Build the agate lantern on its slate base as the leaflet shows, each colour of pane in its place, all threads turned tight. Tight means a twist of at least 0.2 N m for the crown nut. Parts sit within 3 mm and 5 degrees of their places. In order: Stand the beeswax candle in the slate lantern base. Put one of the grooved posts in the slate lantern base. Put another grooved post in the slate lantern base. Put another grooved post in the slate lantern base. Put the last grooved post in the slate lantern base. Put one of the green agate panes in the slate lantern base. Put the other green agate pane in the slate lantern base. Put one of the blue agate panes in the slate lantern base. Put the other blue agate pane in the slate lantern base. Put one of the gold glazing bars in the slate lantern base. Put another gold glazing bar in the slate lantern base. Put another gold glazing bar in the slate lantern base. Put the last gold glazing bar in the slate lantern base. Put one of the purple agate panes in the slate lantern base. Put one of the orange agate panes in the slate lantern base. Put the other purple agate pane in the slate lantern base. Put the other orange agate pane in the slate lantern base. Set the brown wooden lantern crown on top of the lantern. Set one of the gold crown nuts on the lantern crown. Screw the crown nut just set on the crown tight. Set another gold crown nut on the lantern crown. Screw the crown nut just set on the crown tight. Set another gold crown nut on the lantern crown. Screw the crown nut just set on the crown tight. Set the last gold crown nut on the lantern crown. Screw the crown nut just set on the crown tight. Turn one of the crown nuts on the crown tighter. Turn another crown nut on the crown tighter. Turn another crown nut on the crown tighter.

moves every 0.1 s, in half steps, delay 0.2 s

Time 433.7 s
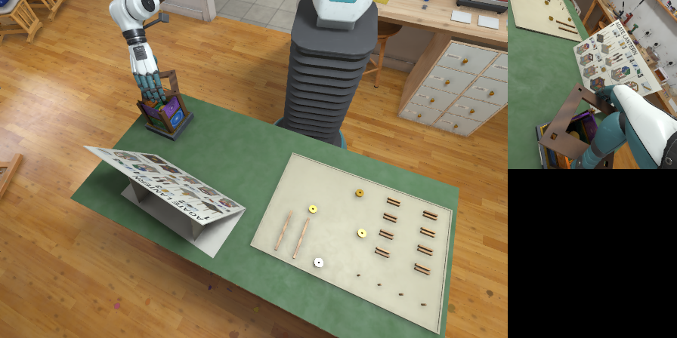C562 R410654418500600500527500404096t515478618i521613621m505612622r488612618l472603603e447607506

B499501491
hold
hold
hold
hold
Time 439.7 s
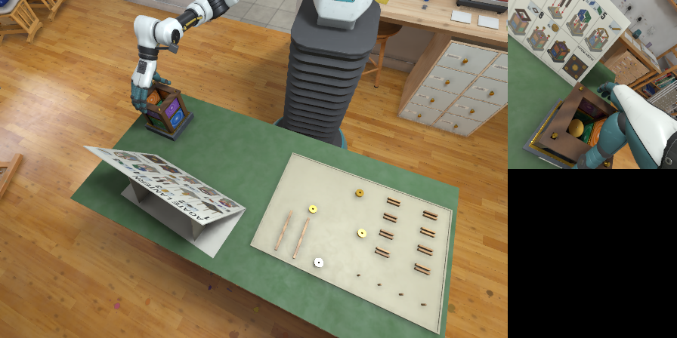C562 R403669415502600498456499410096t516471613i521622614m504621616r487622612l473613596e456635504

R502448501
R502428501
R504428501
R504446501
R502472501
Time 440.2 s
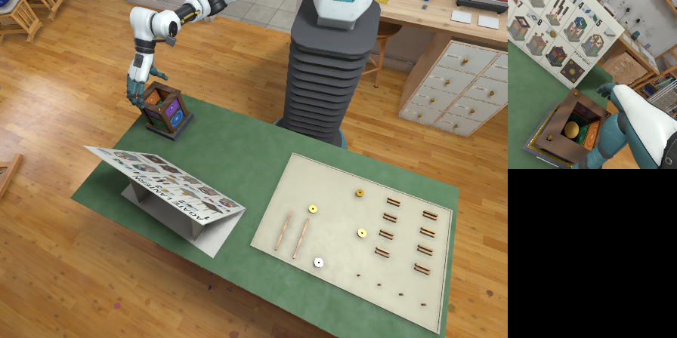C562 R403661415502600498456499410096t515473614i521621615m504621616r487622612l472617593e455631504

R502492501
hold
hold
Rm500499500
Rt501503503i498496504m499485503r500491503l499500500
Rt501508506i495491507m500446494r500457504l501480512
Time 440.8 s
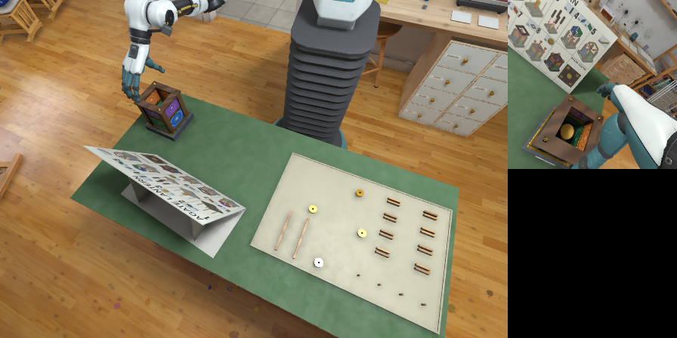C562 R403654415502600499456499410096t515473614i521621615m504621616r487622612l472617593e453628503

Rt499512508i494486508m501430473r501426480l505442508
Rt500512507i496488506m502443460r502432455l507426480
Rt501508504l505445454
Rt500504502r500490473l502479460
Rm501498493r501498490
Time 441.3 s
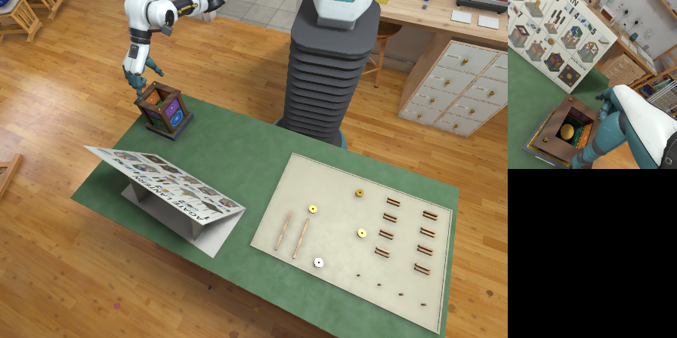C562 R403654415502600498456499410077t515485622i516607623m505548587r488544585l478546592e453628503

Rm501499495r501500495l501500495
Rr501500498l500501497 B500500502
Rr500500498l500501497 B501501507
B501501516
Rr500500499 B502501525
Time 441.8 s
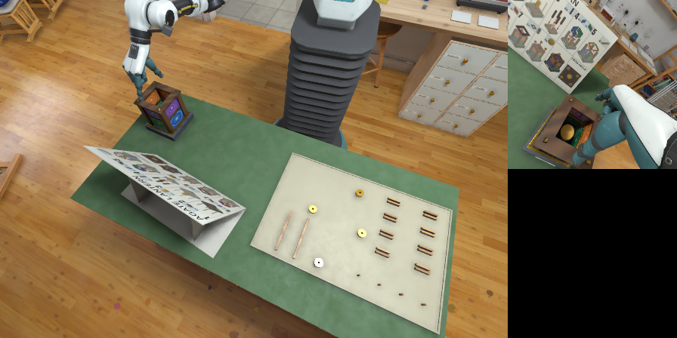C562 R404654414502600498456499410072t515488623i515606624m507544575r490540567l478539561e453628503

B502502533
B503503540
B503504548
B504504556
B504504562
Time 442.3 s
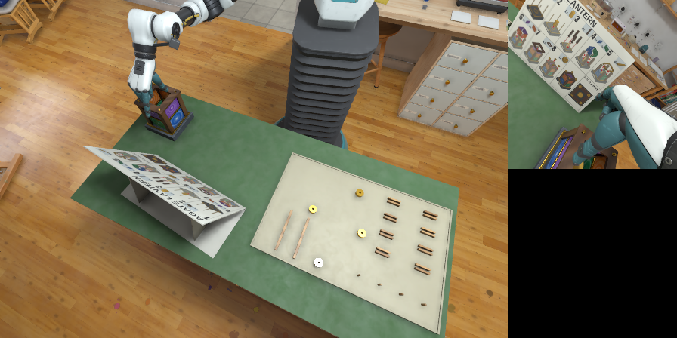C562 R414654393502600499467499406072t515488623i515606624m507544574r490540566l478539560e453628490

B505504567
B505505571
B505506575
B505506578
B505506581
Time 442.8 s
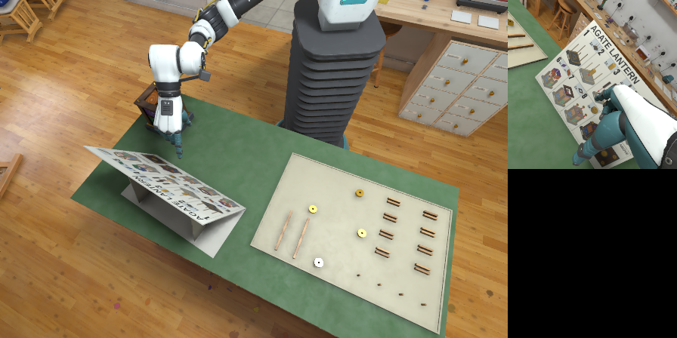C562 R445654354502600499491500400072t515488623i515606624m507544574r490540566l478539560e458628458

B505506583
B506506582
B506505582
B505505580
B505506579
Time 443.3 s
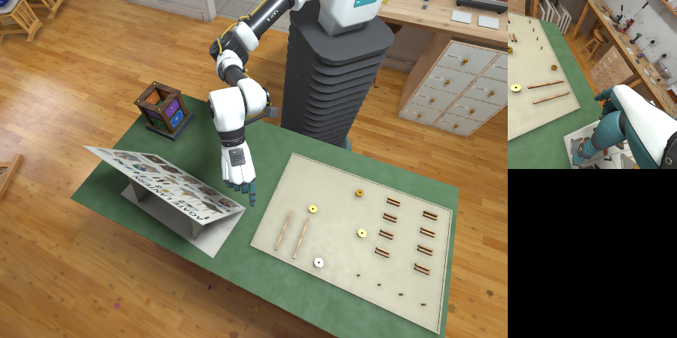C562 R495654317502600500522500402072t515488623i515606624m507544574r490540566l478539560e476628421

B505506575
B505505572
B504504567
B504504560
R499496504500500500500 B504504555
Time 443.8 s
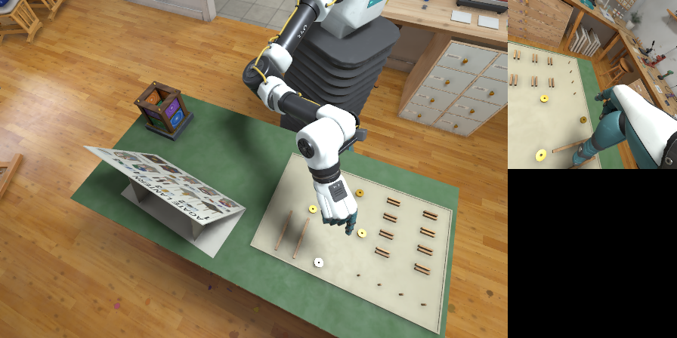C562 R549654298502600501549500413072t515488623i515606624m507544574r490540566l478539560e502628392

B503503548
B503503541
B502502533
B502502524
B501501515
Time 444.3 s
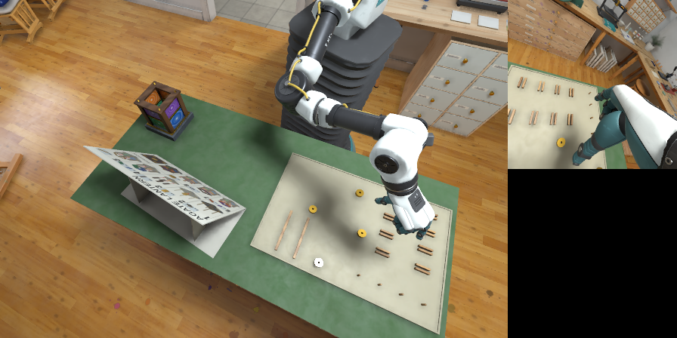C562 R586654295502600501564500423072t515488623i515606624m507544574r490540566l478539560e524628377

B500500507
hold
hold
hold
hold
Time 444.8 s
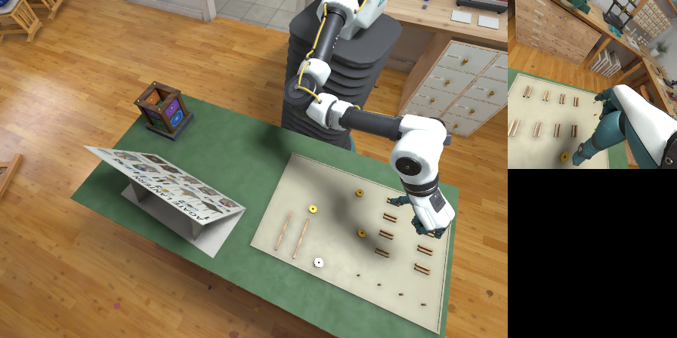C562 R594654295502600501567500426072t515488623i515606624m507544574r490540566l478539560e530628374

hold
hold
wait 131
R493508504500510500500t500505502i500495502
R486518504500522500500t500515502i499483502
R482522505499526502500t500515501
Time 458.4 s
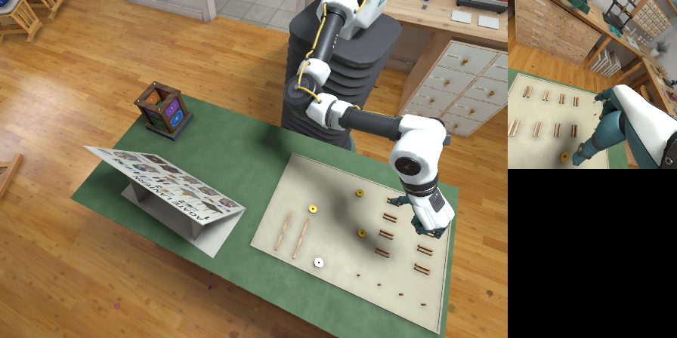C562 R594654295502600501567500426072t515488623i515606624m507544574r490540566l478539560e530628374

R482522505498526501500i500488500
R482524505498528499500i500491500
R481524507500528500500i500490500
R481524507499528502500t500501498i500489500
R482526505499528502500t500509500i500490500
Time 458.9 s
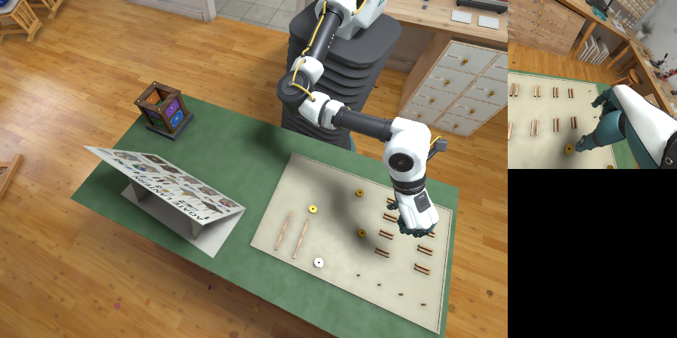C562 R589661295502600500549499413045t515505626i515587626m507544574r490540566l478539560e524628377

R482528505500528500500t500512500i500495500
R482530505500528500500t500511500i500496500
R482532505499528502500t500510500
R482534505499528502500t500500499i500494499
R482538505499528502500t500504499i501491498m500500498r500501498l501500498
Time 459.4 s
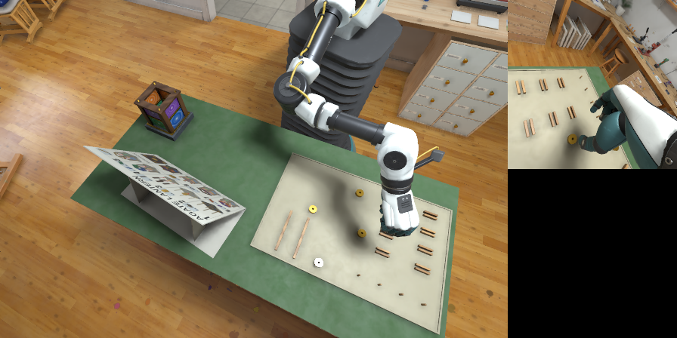C562 R584669296501600500525500403029t515515625i515575626m507544574r490540566l478539560e523632380

R482544505501528502500t500501500i500499500m499500500r500501500l501500500
R484548505502526501500t501506500i501497500m500500499r500500499l501500499
R486550504500524500500t500502501i500505501m500500501r500500501l500500501
R489552503499518502500t500501500
R493552504499512502500i499504500r500500501
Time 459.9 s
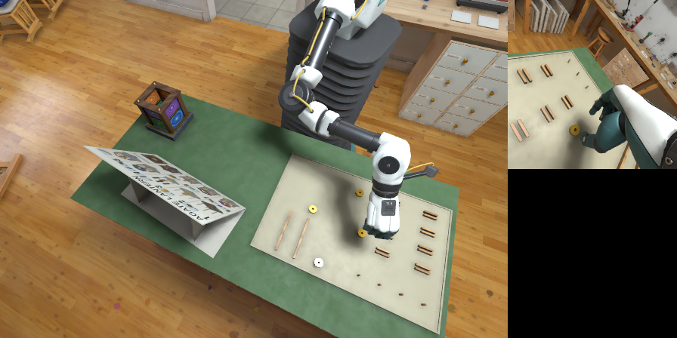C562 R579680297500600500499500400021t515520624i515569625m506544574r490541565l479539559e528642384

R497554503
R499556502
R499544502
R499528504
R501512504
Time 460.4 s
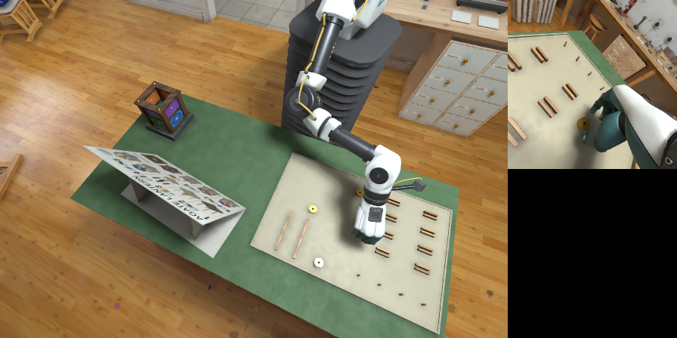C562 R577696297500600500489500401022t515521624i515573625m507544574r490540566l479539560e534652389

R501502502
hold
hold
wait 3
R502496501500502500500
hold
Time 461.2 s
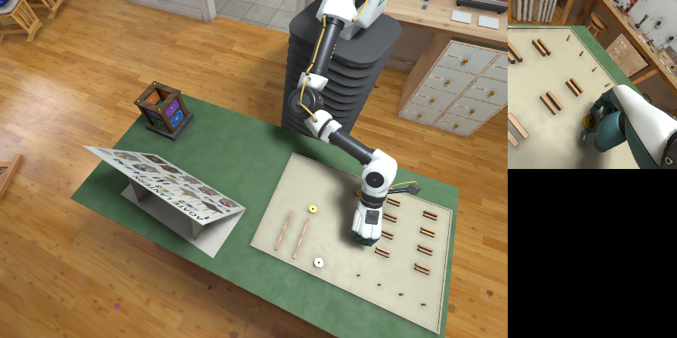C562 R577700297500600500489500401022t515521624i515573625m507544574r490540566l479539560e536654390

hold
hold
Rt500505500i500496500
hold
Rt500505500i500495500
Rt500504500i500495500
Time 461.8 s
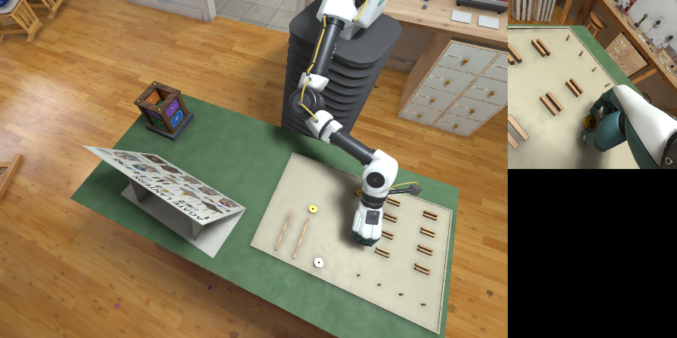C562 R577700297500600500488500401019t515523624i515571625m507544574r490540566l479539560e537654390

Rt500504500i500495500
Ri500495500
Rt500499500i500499500
Rt500504499i501496499r500500499
Rt500508498i501492498m500500497r500500497l500500498
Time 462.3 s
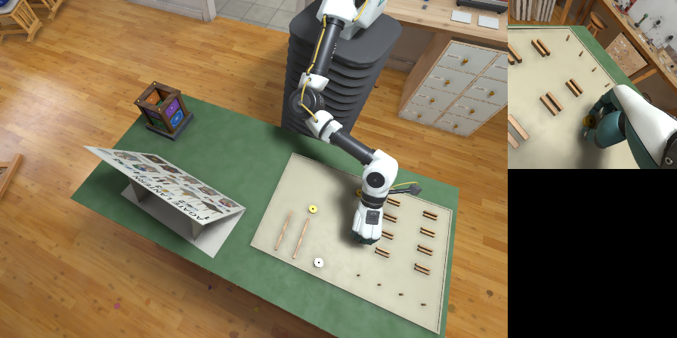C562 R577700297500600500488500401012t515528624i515566626m507544574r490540566l479539560e537654390

Rt501512497i502489497l501500497
R499486502m500500497r500500497
R499470502t501511497i502489497m500500497r500500497l501501497
R499444502i501489497m500500497r500500497
R501420504m500500497r500500497l500500498
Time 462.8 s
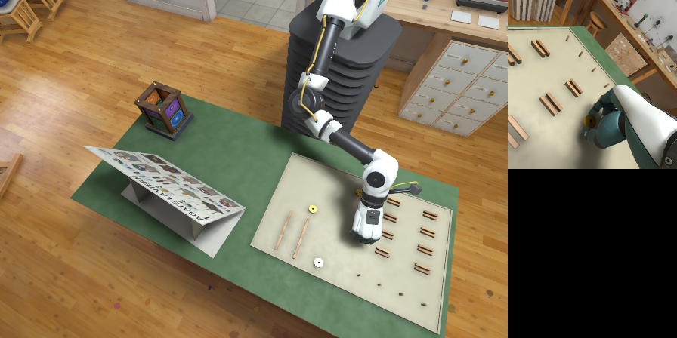C562 R577699296500600500488500401010t515529624i516564625m507544571r490540563l479539557e536654390

R501398502m500500497r500500497l500500498
R501386502
R501380502m500500497r500501497l500501498
R499378502
R499390502m500500497l500501498
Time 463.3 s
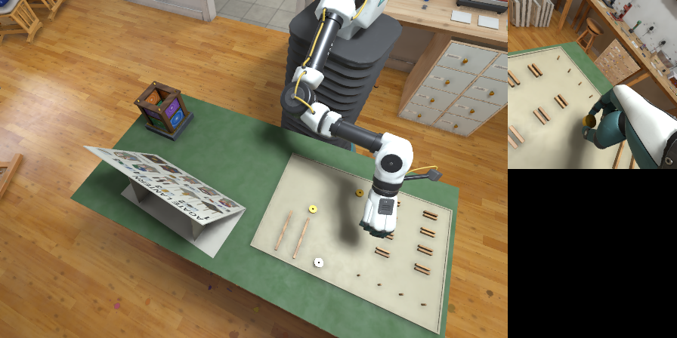C562 R577675297500600500488500401010t516529624i515564625m507544567r490540559l479540553e529643384

R501412502
R501444502t500508498i501491497m500501498r499501499l500501499
R501474502t500505499i501494498
Rt500504500i501495499m500500501r499501501l500500501
Rt500504499m500500503
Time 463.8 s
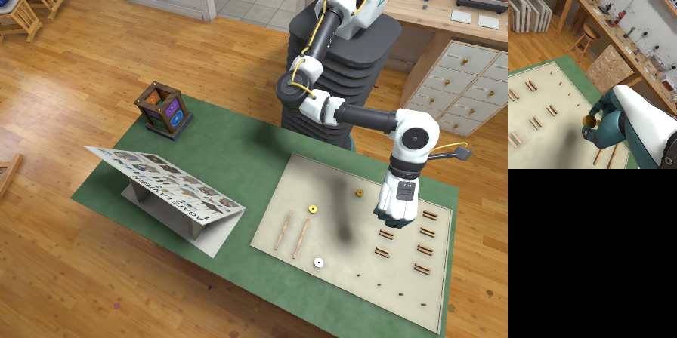C562 R577654297500600500488500401010t516529624i515564625m507545563r490542557l478541551e524628377

Rr500500502l501499502
Rm500500502
hold
hold
hold
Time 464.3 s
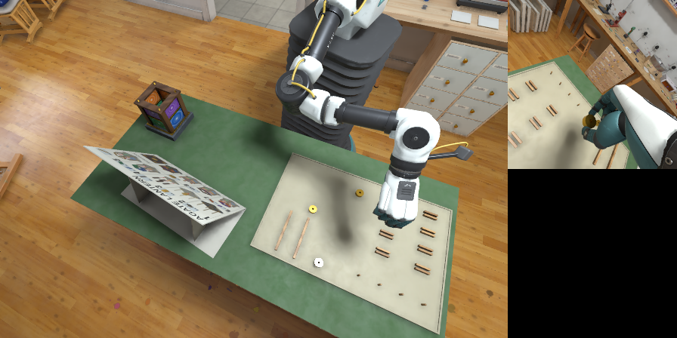C562 R577654297500600500488500401011t516528624i515565625m507544566r490542559l479541553e524627377

B500500498
B499499492
R501496502 B499499483
B498499474
B498498465
B497497456
B496497449
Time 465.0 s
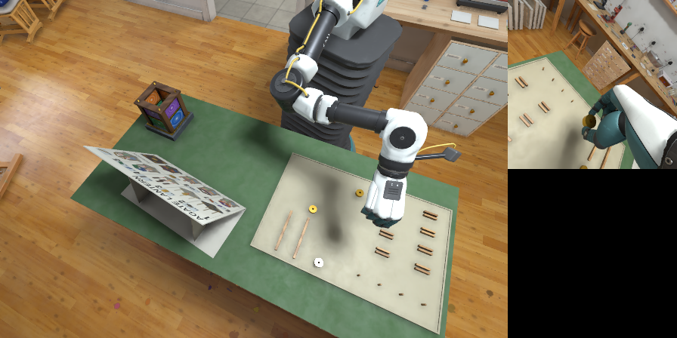C562 R568654297500600501484500401011t516528624i515565625m507544566r490542559l479541553e519628380

B496496442
B495496435
B495496429
B495496426
B494495422
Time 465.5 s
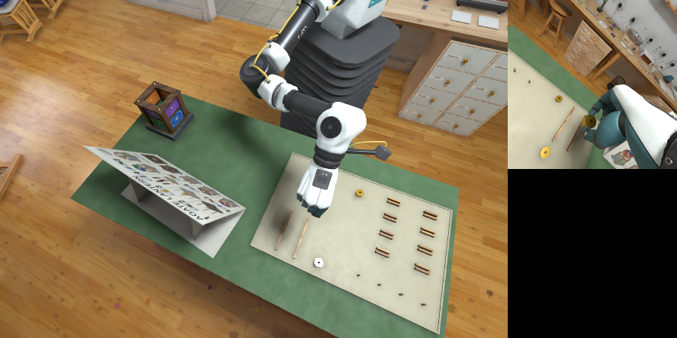C562 R528654305500600501464500407011t516528624i516565625m507544566r490542559l479541553e497628396

B494495419
B494496419
B494496419
B494495418
B494495422
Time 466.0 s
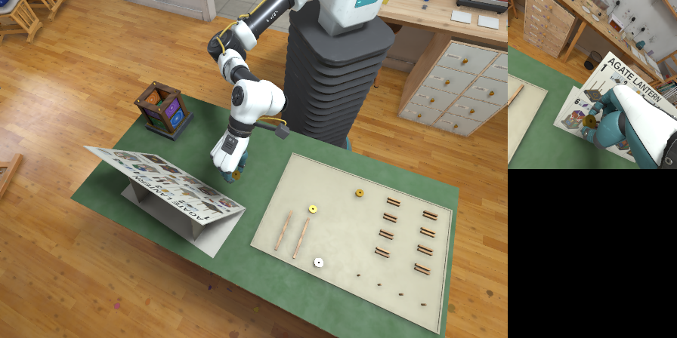C562 R476654330500600500439500421011t516528624i516565625m507544566r490542559l479541553e472628426

B495496425
B495496428
B495496433
B495496439
B496497446
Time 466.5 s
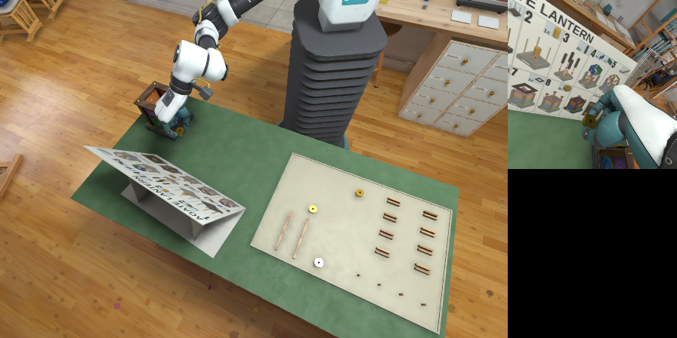C562 R433654369500600500418500442011t516528624i515565625m507544566r490542559l479541553e457628462

B497497452
B498498461
B498498470
B498499478
B499499487
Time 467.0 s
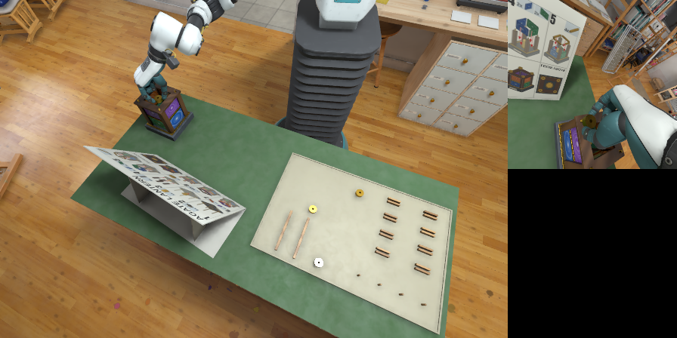C562 R412654402500600500409500459011t516528624i516565625m507544566r490542559l479541553e454628488

hold
hold
hold
hold
hold
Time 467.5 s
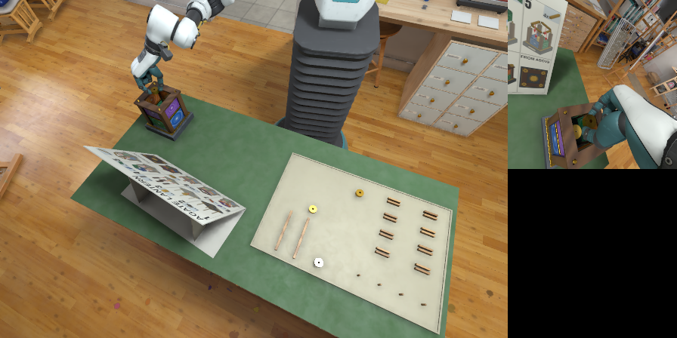C562 R408654410500600500407500463011t516528624i516565625m507544566r490542559l479541553e453628494

R503502482499504502500
R506510460499508504500
R513520445501508502500m500500501r500500501
R512526455501506502500t501506499i501493498
R508530473t501508499i501492498m500500499r500500499l500500499
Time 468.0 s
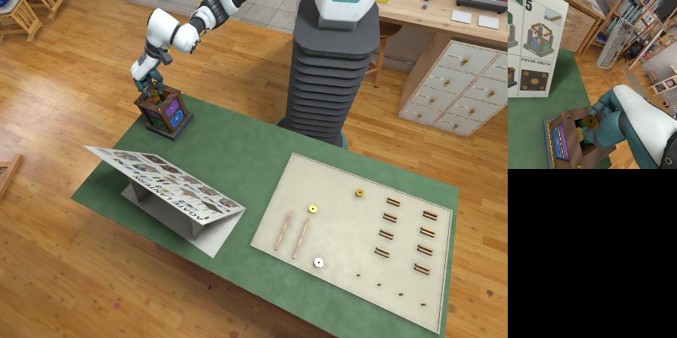C562 R408655406499600500406499466011t516528624i516565625m507544566r490542559l479541553e458637485

R503520490i501491498m500500498r500501498
R502504501t500508498m500500497l500501498
Rt500505499i500495499m500500499l500501499
Rm499500501l500500501
Rr500499501
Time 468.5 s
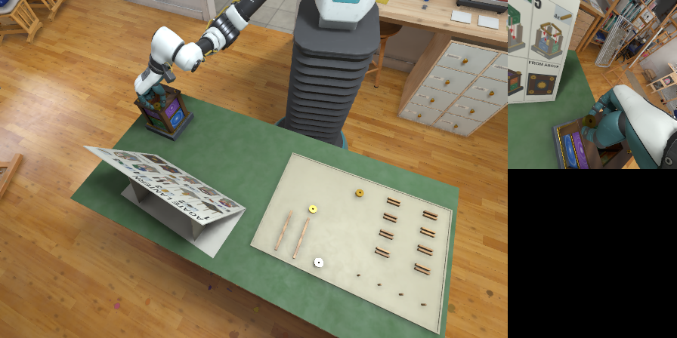C562 R409661399499600500405499468011t516529625i515564625m507544565r490542558l478541552e466645474

Rm500500502
hold
R501494502
hold
hold
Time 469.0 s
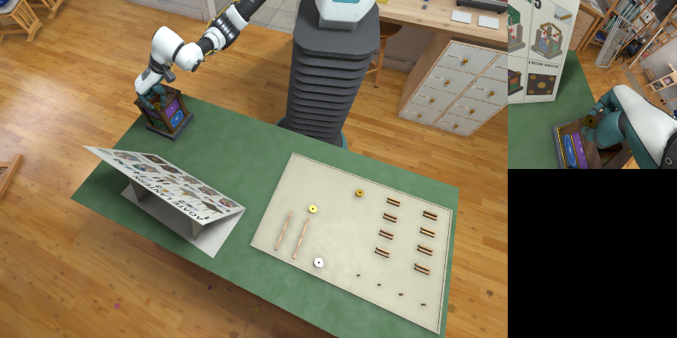C562 R409661399498600500405499468011t516528625i515564626m507544566r490542558l478541553e466645474

hold
R503496503
R501498502502502501500
R501500502
R502502501
R504504501
R504506501t499505499m500500501r500500501l501500501
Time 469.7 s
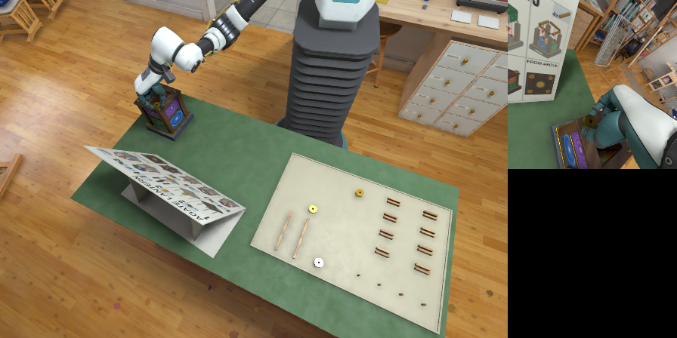C562 R409661399498600501405499469011t516528625i515564626m507544566r490542558l478541553e466646473

R504506501i501494498
R502502501
Ri501495499
hold
Rt500506499i501494499
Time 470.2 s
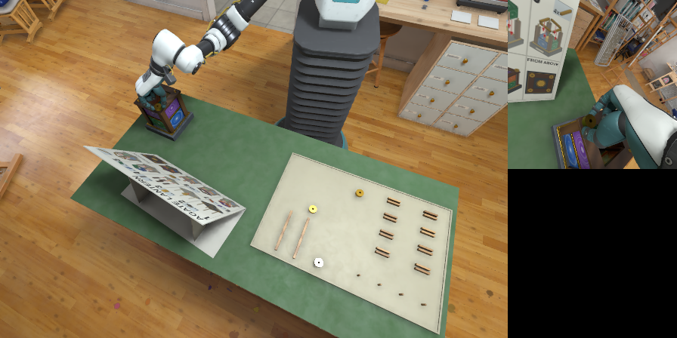C562 R409663399498600501405499469010t515529625i515564625m507544567r490542559l479541554e467646474

Ri501494498m500500501r500500501l500500501
Rt500496500i500504500m500500502r500500502l500500502
Rt498495500i501505500m500500503r500500503
Rt493497500i506503500m500500503l500500502
Rt488501500i512498500m500500503r500499502l501500502
Rt485506500i514494500r500499502
Rt490508500i510493500m500500502l501500502
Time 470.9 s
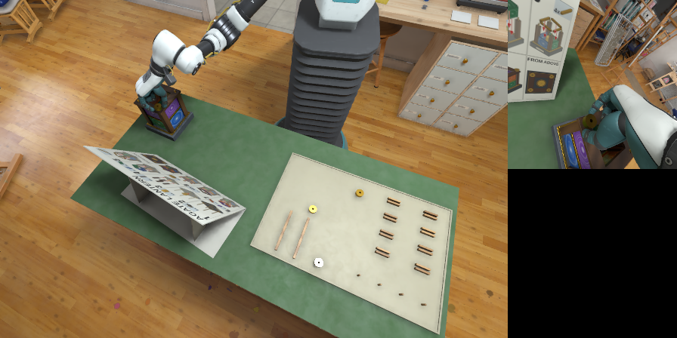C562 R409663399498600501405499469016t511525625i519568625m507544570r490542562l478541556e467646474

Rt498510500i502491499r500500502
Rt507512499i496489497
Rt510513498i493487496m500500501
Rt511507499i495492497
Ri494492497
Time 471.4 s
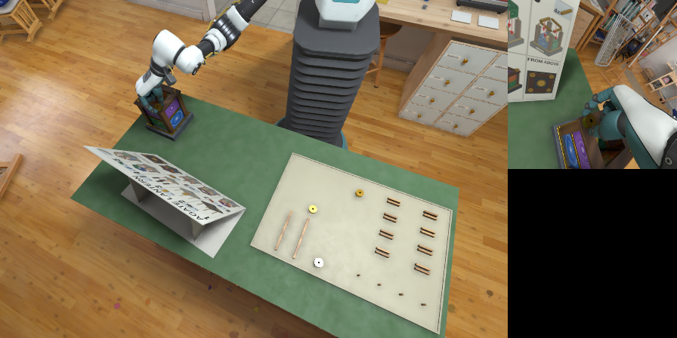C562 R409663399498600501405499469000t502535625i529557624m507544572r490541565l479541559e467646474

Rt511506499
Rt511507498i494492496m500501501r500500501l500499501
Rt512508497i494492496
Rt512509497i494492496
Rt511511497i494491497
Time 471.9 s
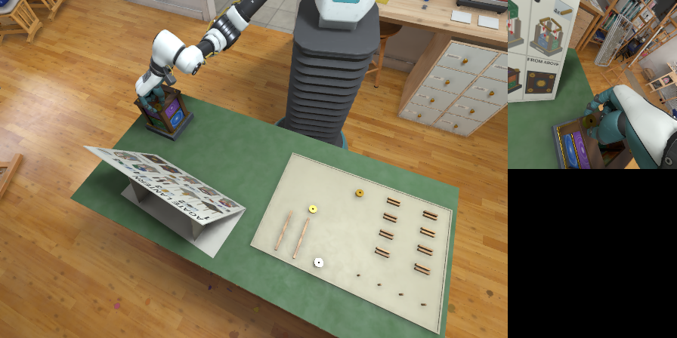C562 R409663399498600501405499469005t505532625i525560625m507544573r490541566l479540559e467646474

Rt510512497
Rt509513496i497489496
Rt503499500i497502500
Rt502495500i498505500
Ri500505500
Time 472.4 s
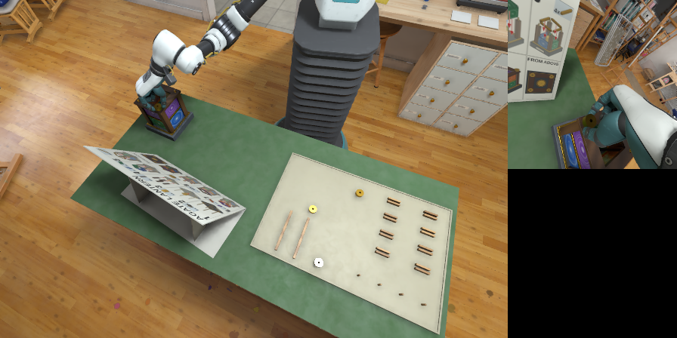C562 R409663399498600501405499469010t514529625i516563625m507545574r490541566l479540560e467646474

Rt496497500i504503500
Rt489501500i510499500
Rt485505500i514495500
Rt487507500i513493500
Rt495509499i505492499
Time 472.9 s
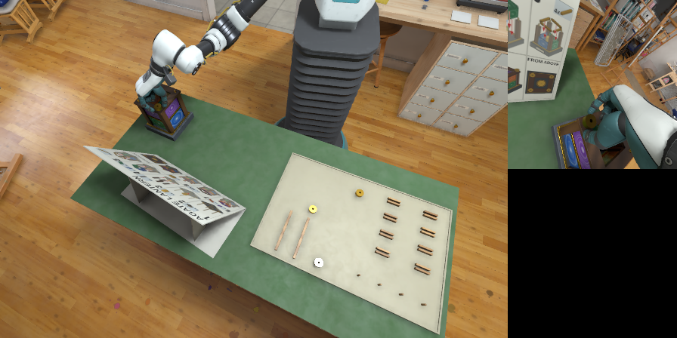C562 R409663399498600501405499469016t508525625i522567625m507545574r490541566l479540560e467646474

Rt504511499i498490498
Rt510513499i493487497
Rt511508500
Ri495492497
Rt511507499i495492497
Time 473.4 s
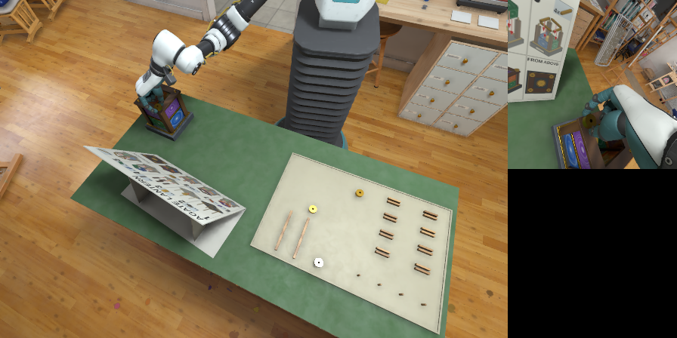C562 R409663399498600501405499469001t502535625i529557625m507545574r490541566l479540560e467646474

Rt511507498i494492496
Rt512508497i493492496
Rt512509497i493492496
Rt512510497i494491496
Rt512512496i496490496
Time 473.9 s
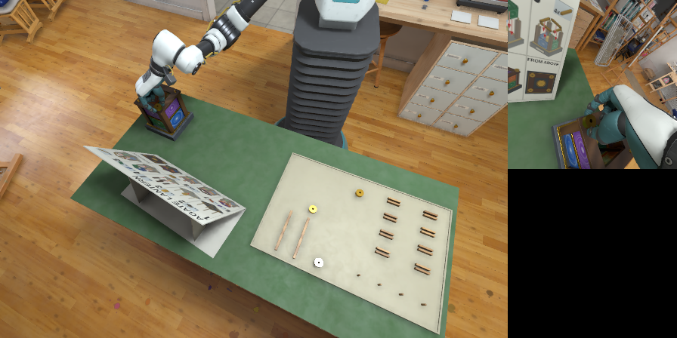C562 R409663399498600501405499469006t506531625i524561625m507545574r490541566l479540560e467646474

Ri497489496
Rt504499500i496501500
Rt502497500i497503500
Rt501495500i499505500
Rt498496500i502504500
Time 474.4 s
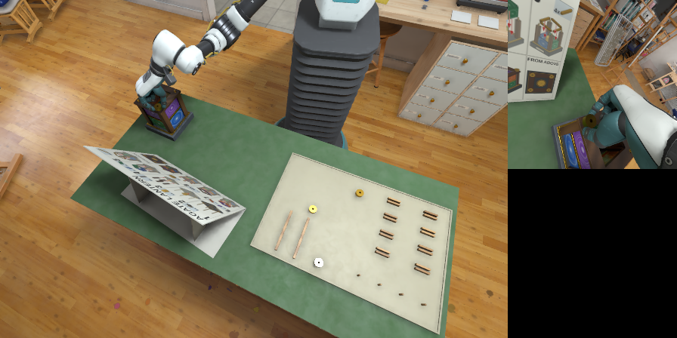C562 R409663399498600501405499469011t514528625i516564625m507545574r490541566l479540560e467646474

Rt492499500i508501500
Rt487504500i513497500
Rt486507500i514493500
Rt492508500i509492500
Rt500510500i501491499
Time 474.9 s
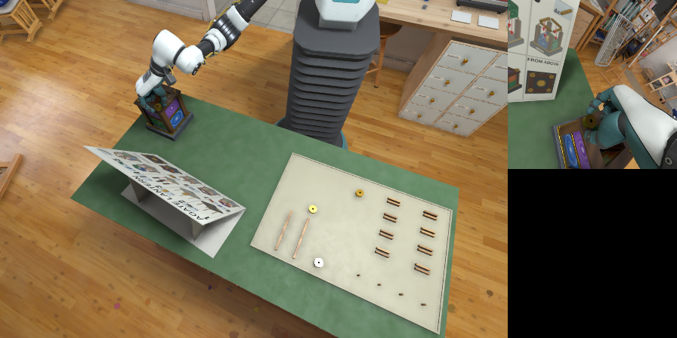C562 R409663399498600501405499469014t505526625i525566625m507545574r490541566l479540560e467646474

Rt508513499i494488497
Rt510513498i492488496
Rt510507499i494492497
Rt511507499
Rt511507499i495492497
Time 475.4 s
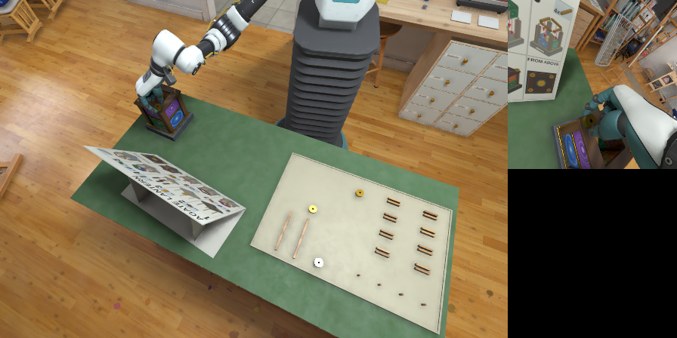C562 R409663399498600501405499469001t502535625i528558625m507545574r490541566l479540560e467646474

Rt512508498i495492496
Rt512509497i494492496
Rt512510497i494491496
Rt512511496i494490496
Rt511512496
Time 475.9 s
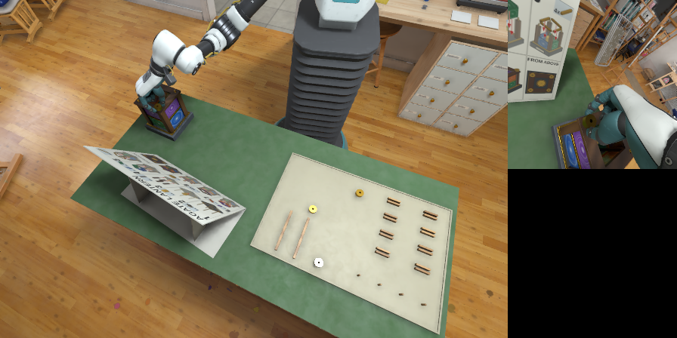C562 R409663399498600501405499469007t507531625i523561625m507545574r490541566l479540560e467646474

Ri497489496
Rt503498500i498502500
Rt501495500i499505500
Rt499495500i501505500
Rt494498500i505503500
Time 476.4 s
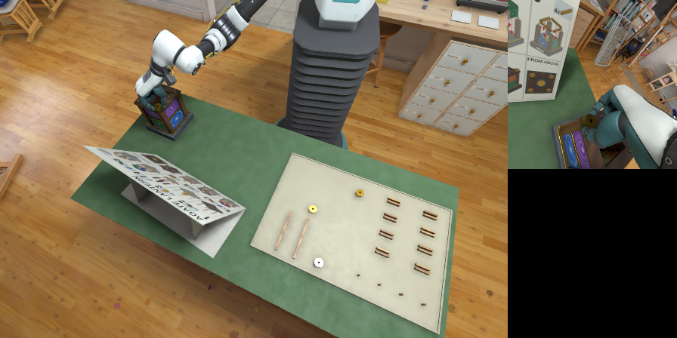C562 R409663399498600501405499469012t516528625i515564625m507545574r490541566l479540560e467646474

Rt488502500i511499500
Rt485506500i514494500
Rt489508500i511492500
Rt497509499i504491499
Rt505512499i496489498
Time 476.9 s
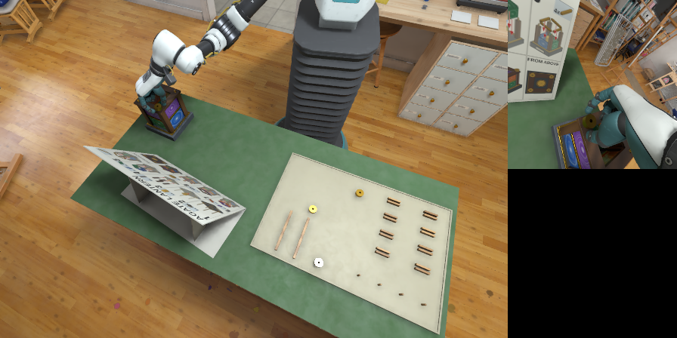C562 R409663399498600501405499469012t502527625i528565625m507545574r490541566l479540560e467646474

Rt510513499i493488497
Rt511508500
Ri495492497
Rt511507499i495492497
Rt511507498i494492496
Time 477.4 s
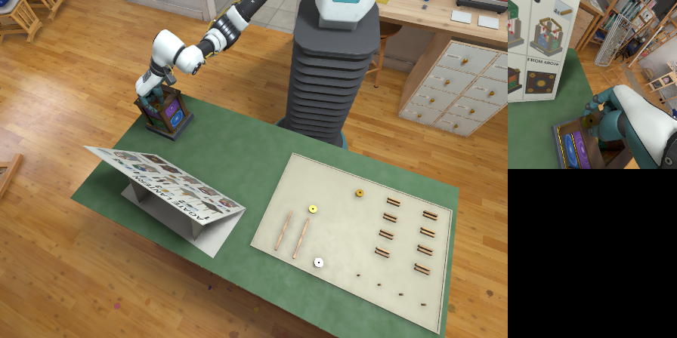C562 R409663399498600501405499469002t503535625i528558625m507545574r490541566l479540560e467646474

Rt512508497i494492496
Rt512509497i493491496
Rt512510497i494490496
Rt511512496i495490496
Rt510513496i497489496
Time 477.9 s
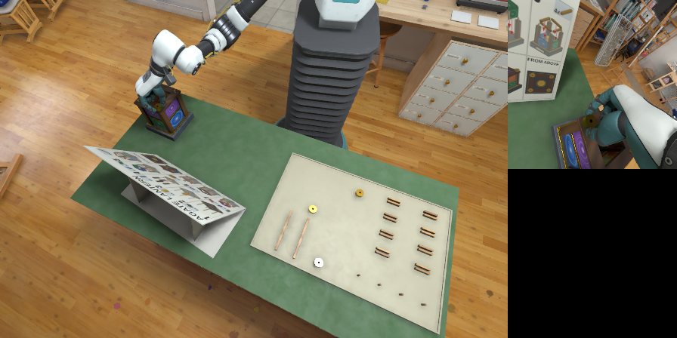C562 R409663399498600501405499469008t508530625i521562625m507545574r490541566l479540560e467646474

Rt504499500i497502500
Rt502496500i499504500
Rt500495500i500505500
Rt496497500i503503500
Rt491500500i509500500
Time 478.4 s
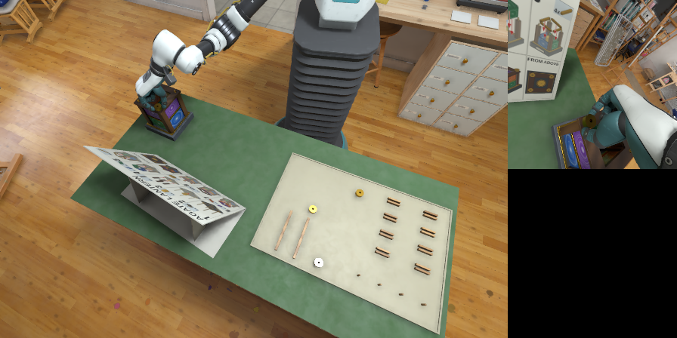C562 R409663399498600501405499469014t515527625i516566625m507545574r490541566l479540560e467646474

Rt486505500i513496500
Rt486507500i513493500
Rt493508500i507492500
Rt502511499i499490498
Rt509513499i493488497
